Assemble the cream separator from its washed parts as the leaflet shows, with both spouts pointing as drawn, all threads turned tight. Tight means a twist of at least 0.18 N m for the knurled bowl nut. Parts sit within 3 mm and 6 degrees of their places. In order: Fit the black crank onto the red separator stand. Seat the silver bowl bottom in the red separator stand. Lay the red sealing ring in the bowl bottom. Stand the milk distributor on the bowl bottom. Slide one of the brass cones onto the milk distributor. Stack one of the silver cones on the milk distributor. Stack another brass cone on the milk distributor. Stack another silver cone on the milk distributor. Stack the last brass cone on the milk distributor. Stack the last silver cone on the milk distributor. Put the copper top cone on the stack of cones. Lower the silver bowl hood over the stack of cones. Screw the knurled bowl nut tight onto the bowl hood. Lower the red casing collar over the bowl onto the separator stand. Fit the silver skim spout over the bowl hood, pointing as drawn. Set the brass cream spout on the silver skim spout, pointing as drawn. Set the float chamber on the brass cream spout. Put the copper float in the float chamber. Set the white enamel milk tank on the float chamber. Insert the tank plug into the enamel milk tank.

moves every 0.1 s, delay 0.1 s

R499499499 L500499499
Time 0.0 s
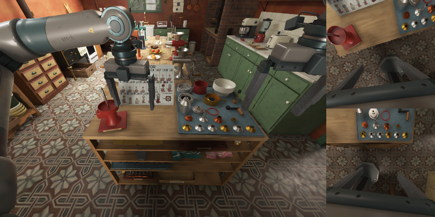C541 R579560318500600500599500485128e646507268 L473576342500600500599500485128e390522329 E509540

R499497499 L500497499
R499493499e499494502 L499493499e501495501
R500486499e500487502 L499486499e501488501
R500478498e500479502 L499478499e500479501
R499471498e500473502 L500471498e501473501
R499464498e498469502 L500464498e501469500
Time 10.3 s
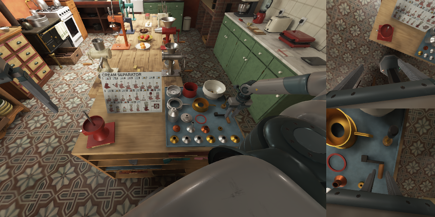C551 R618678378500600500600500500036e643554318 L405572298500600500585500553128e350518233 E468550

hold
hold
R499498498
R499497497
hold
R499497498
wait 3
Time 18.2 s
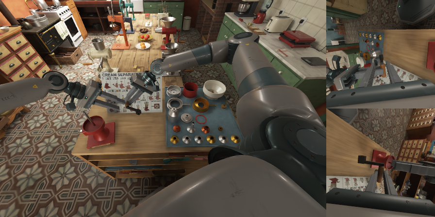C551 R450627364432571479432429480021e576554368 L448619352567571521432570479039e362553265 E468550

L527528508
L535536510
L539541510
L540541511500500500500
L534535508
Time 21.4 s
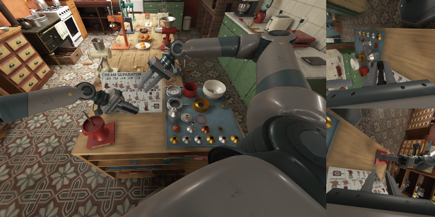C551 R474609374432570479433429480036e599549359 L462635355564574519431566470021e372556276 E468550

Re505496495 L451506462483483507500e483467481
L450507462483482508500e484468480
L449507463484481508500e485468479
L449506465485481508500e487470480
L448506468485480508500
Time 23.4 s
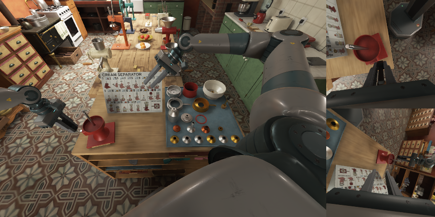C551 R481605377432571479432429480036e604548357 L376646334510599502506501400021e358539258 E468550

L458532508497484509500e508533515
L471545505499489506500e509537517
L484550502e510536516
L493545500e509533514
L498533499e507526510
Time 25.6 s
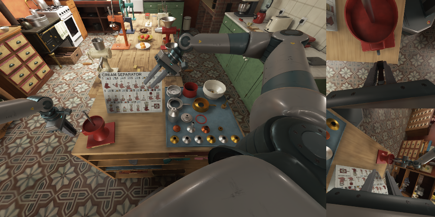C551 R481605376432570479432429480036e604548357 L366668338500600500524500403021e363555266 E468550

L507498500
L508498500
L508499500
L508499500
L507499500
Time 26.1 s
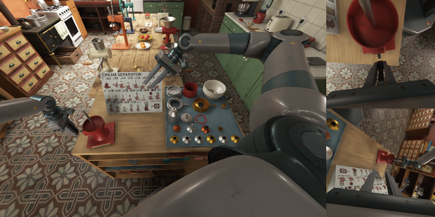C551 R481605376432570479433429480036e604548357 L369667339500600500524500403021e363554266 E468550

L507498501
L507498501
L507499500
L507499500
L508499500
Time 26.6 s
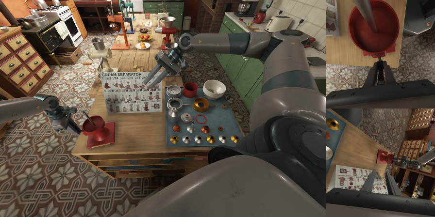C551 R481605376432570479433429480036e604548357 L371667340500600499524500403021e364554267 E468550

L510499500
L501498498500500500500
L500499498500500499500
hold
hold
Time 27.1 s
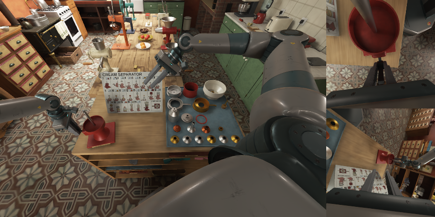C551 R481605376432571479432429480036e605548357 L372667340499600499524500403021e365553268 E468550

hold
hold
L502499499
L504499499501500499500
L506499499
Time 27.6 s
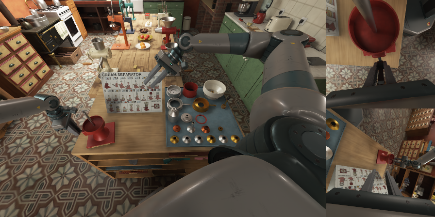C551 R481605376432570479432429480036e605548357 L371667340499600499524499403021e365554268 E468550

L508499500
L510499500
L512499501
L501499498500500500500
L501499498500500499500
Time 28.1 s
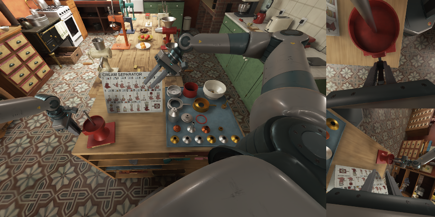C551 R481605376432571479432429480036e605548357 L372667340498600500524500403021e365553268 E468550

hold
hold
hold
hold
L502499499500500499500
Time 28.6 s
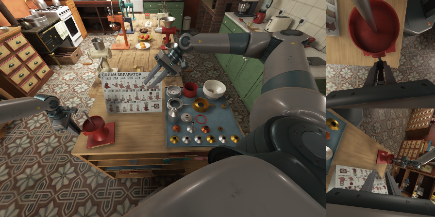C551 R481605376432570479433429480036e605548357 L371667339499600500524500403021e364554267 E468550

L503499499
L504499499
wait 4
L504500499
L504499500
hold
L504498499
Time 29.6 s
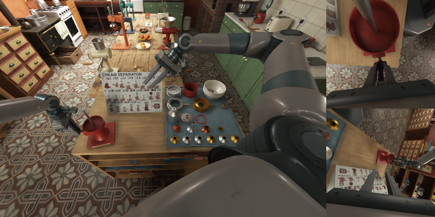C551 R481605376432571479432429480036e605548357 L371667340499600499525500403021e365554268 E468550

hold
L505498498
L505499498
hold
L504500498
hold
L505500498
L505501499
L504501500
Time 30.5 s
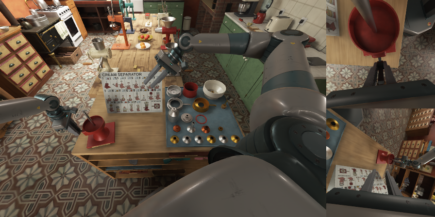C551 R481605376432571479432429480036e605548357 L371667339499600500525500403021e365554267 E468550

L504500501
hold
L502498500
L501498499
L502498499
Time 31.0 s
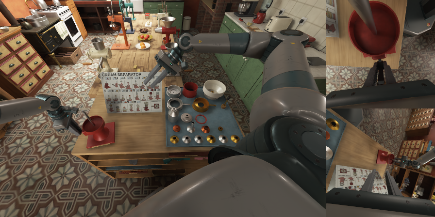C551 R481605377432570479433429480036e604548357 L372668340500600499524499403021e365555268 E468550

L503498499500500499500
L505498500
L506498500
L507498500501500499500
L507498500
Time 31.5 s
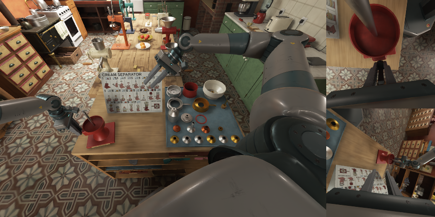C551 R481605376432570479432429480036e604548357 L374668340501600499524499403021e365555268 E468550

L508498500
L508498500500500499500
L508498500
L508498500500500499500
L509498501
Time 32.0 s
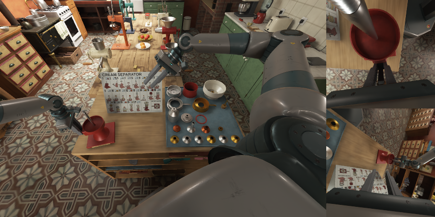C551 R481605376432571479432429480036e605548357 L376668340501600500524499403021e366554269 E468550

hold
L509498501
L509498500500500499500
L508499500500501500500
hold
L507499500
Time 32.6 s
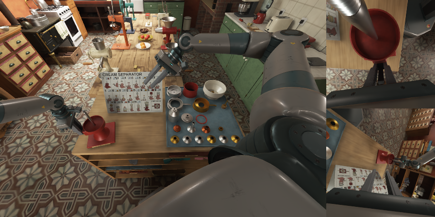C551 R481605376432571479432429480036e605548357 L377668341500600499524499403021e367554269 E468550

L502498499500500500500
hold
L502498499
hold
hold
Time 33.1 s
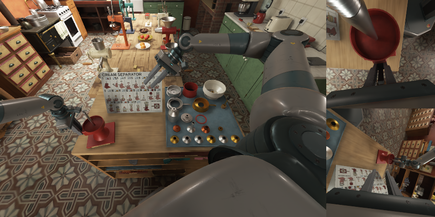C551 R481605376432571479432429480036e605548357 L376668340500600499524499403021e366554269 E468550

R511509499503498497508
R522519500505497493500
R539534500509494488500
R550544501511492485500
R558551502513491482500
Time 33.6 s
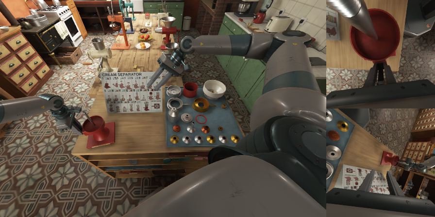C551 R488612377439577481428436473044e606548356 L376668340500600499524499403021e366554269 E468550

R562554502513490480500
R563554503513489480500
R563554502512489479500e507503496
R564554503511488479500e504504497
R564554502511488479500e503503498
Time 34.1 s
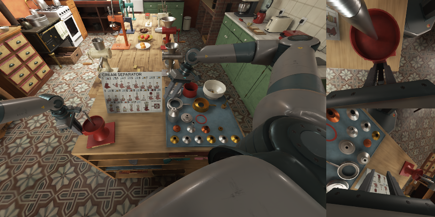C551 R513635378465593489420464452044e613550352 L376668341500600499524499403021e366554269 E468550

R564553502510488479500e502507498
R563553502509488479500e500508500
R558556502508489480500
R551560502507490482500
R537558501505492487500
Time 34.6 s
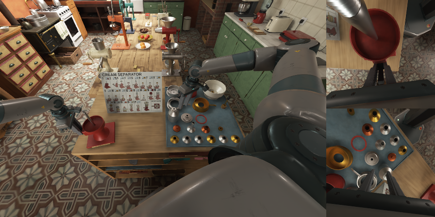C551 R536657380492600497423491437044e613554351 L376668341500600499524499403021e366554269 E468550

R525553500504495491500
R514541499502497495500
R508528498
R503516499
R501508499
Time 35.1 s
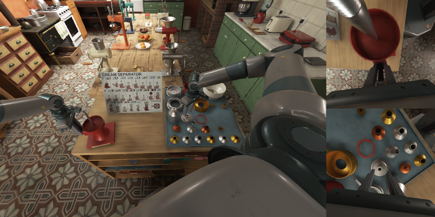C551 R543672380500600499425499433044e610558353 L376668340500600499524499403021e366554269 E468550

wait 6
R500499499
hold
hold
R503507498
R505514497
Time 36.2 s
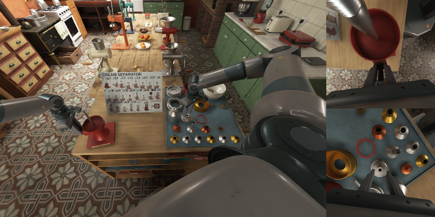C551 R543674380500600500426499433044e609559353 L376668341500600499524499403021e366554269 E468550

R505519497
R504518497e491506505
R502513498
R501507499
R500503499
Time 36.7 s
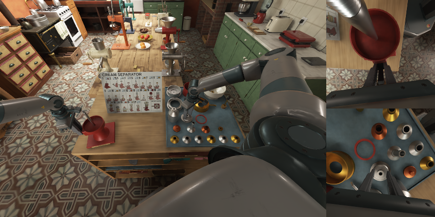C551 R544680380500600499426499433044e608562354 L376668340500600499524499403021e366554269 E468550

hold
hold
R500499499500500500460 L502498499500500500514
R500499499500500500460
R500499499500500500464
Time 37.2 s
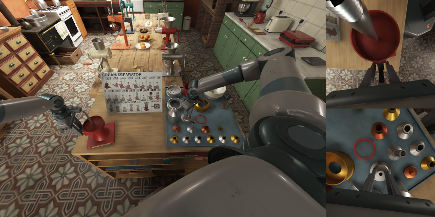C551 R544681380499600499426499433026e607562354 L376668341500600499524499403035e366554269 E468550

hold
R500497498 L500498499
R500485498 L500489499
R500470498 L500476499
R499450499 L500457498
R497435498 L500442497
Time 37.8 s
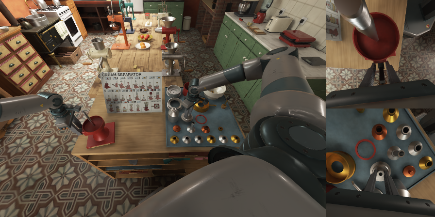C551 R544675380500600499426499433026e610559352 L376663341500600499524499403035e365551268 E468550

R490427496500497500500 L500432497
R481426493500493500500e504476499 L498430496501499499500
R465434491500488500500 L493436490503496496500
R451445488500483499500 L487444483505493492500
R438458485500479499500 L481456474507490488500
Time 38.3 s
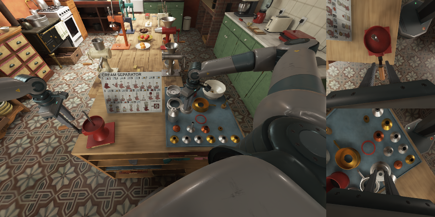C551 R535649378499600500433499426026e611551352 L374638339503600502527501404035e359536260 E468550

R430467483500477500500 L476466469509488485500
R427473482500475500500e441488532 L475473465509486484500
R426476481500475500500e436487531 L474475465509485483500e471504434
R427477481500475500500e431486529 L475476465509485482500
R427477481500475500500e431486525 L475476465508486481500
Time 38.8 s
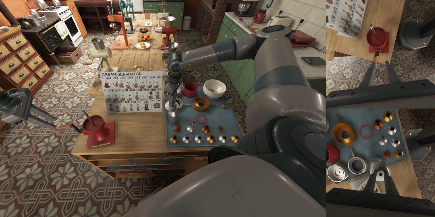C551 R509638372500600500459500409026e590546364 L366626327521596516545505411035e348534235 E468550

R427478481500475501500e428488522 L475477465508486481500
R426478482500475501500e428489517 L476478467507488482500
R425477482500474501500e427490514 L480480473505490485500
R426479481500474500500e425490510 L486486479504493489500
R427478482500474501500e426491506
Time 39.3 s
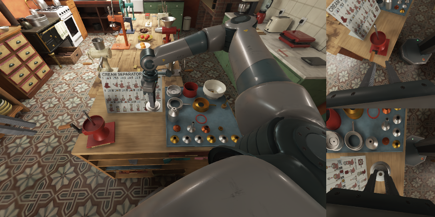C551 R481630366500600499492499400026e563541371 L358619316538588529559501419035e343539214 E468550

R428479482500475501500e426492502 L497495494501498497500
R428478482500475501500e427492498
R427478482501475501500e425493494
R427478482501475500500e425494490
R427478482501475501500e425494486
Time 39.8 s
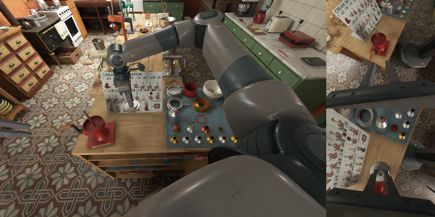C551 R452623359501600500526499403026e535538370 L356618314540586530560500420035e343540211 E468550

R427478482500475501500e426494482
R427477482500475501500
R428477482500475501500
R428477482500474501500
R428478482500474501500
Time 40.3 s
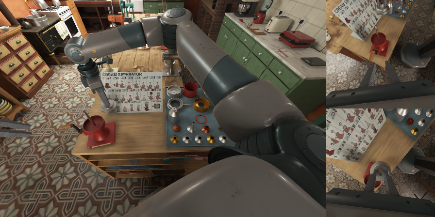C551 R427616353501600499553499415026e513536364 L357618314540586530560500420035e343540211 E468550

R430480482500475501500
R438488484501478501500
R450497487501482501500
R468505491
R483509496500494501500
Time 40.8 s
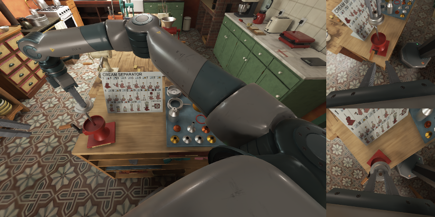C551 R402611347501600499576499435026e489537351 L357618315540586530560500420035e343540212 E468550

R494508499
R499506500
hold
hold
hold
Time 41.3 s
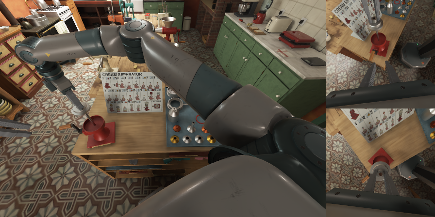C551 R398614347500600499578499438026e484539348 L357618315540586530560500420035e343539211 E468550

hold
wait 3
R503498499
R504498499 L504499500
hold
R504498500
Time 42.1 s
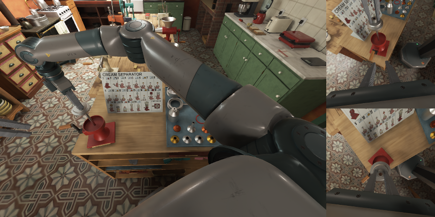C551 R399614346500600499578499438026e484539348 L357618315540586530560500420035e343540212 E468550

hold
hold
hold
R503502499
R504506499
R505511499
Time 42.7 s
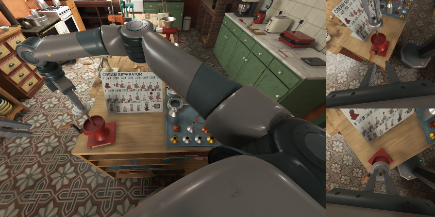C551 R399615347500600499578499438026e485540349 L357618315540586530560500420035e343540212 E468550

R504516500
R503529499
R502543499
R502553499
R502558499
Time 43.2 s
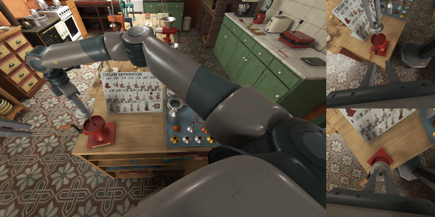C551 R400625347500600499578499438026e485547349 L357618315540586530560500420035e343540212 E468550

R503559499
R502558499
R502547499 L502498499
R502535499
R502520499
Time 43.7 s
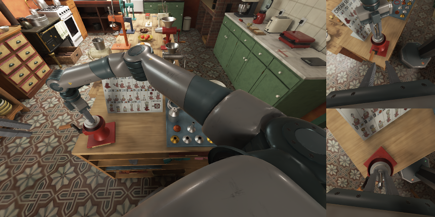C551 R400647347500600499578499438026e483560347 L357618315540586530560500420035e343539212 E468550

R502511499
hold
hold
hold
R503500500500500500518
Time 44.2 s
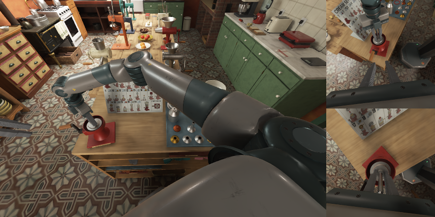C551 R400651347500600500578499438026e483562347 L357618315540586530560500420035e343539212 E468550

hold
R502499500
hold
R501496499
R502485499
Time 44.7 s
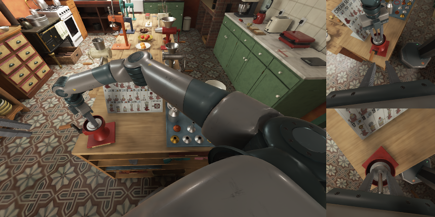C551 R400651347500600499578499438044e483562347 L357618315540586530560500420035e343540212 E468550

R502471499
R502452500
R502436499
R502426500
R503423499
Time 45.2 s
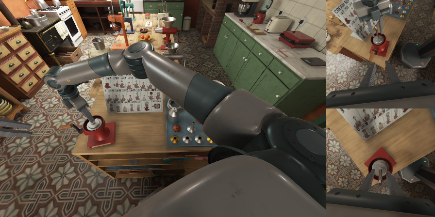C551 R400637347500600500578500438044e484555349 L357618315540586530560500420035e343540212 E468550

R507426500e506457502
R515434501500499500540e511458505
R533454505500500500540e527468516
R551476509500500500540e543480526
R566495511500500500519e556493533
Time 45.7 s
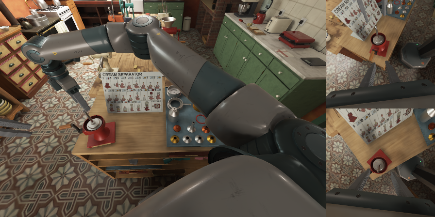C551 R405612348500600500579500438086e489538352 L357618315540586530560500420035e343540212 E468550

R574506513
R577511513
R578513513
R578513512
R578513512
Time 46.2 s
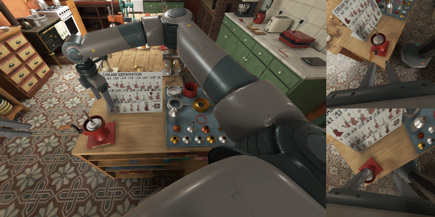C551 R435616353499600500579501438096e519536366 L357618315540586530560500420035e343540211 E468550

R578514512
R579514513e571506512
R579514513e572505508
R579514513
R578513512
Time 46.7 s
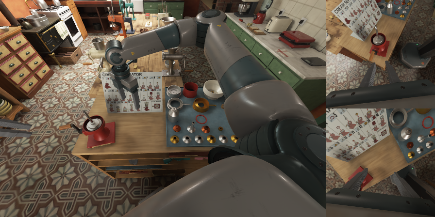C551 R461621358499600500579501438096e542538371 L357618315540586530560500420035e343540211 E468550

R578514512
R577514513
R577515513e573511488
R577517513e570510484
R576519512
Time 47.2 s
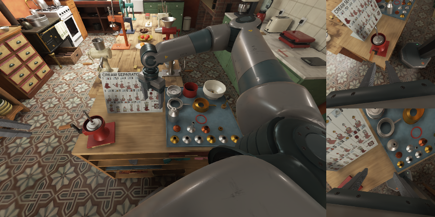C551 R490626364499600500579501438096e571542370 L357618315540586530560500420035e342540212 E468550

R575523512
R574526511
R572529512
R571532511
R569536511
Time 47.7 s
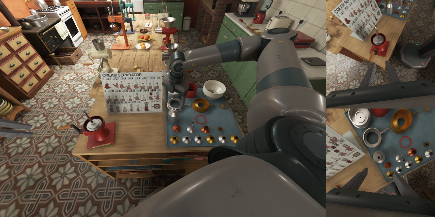C551 R521638369499600500579500438096e603549358 L357619315540586530560500420035e342540212 E468550

R567539511
R565542511
R564544510
R563546510
R562547510
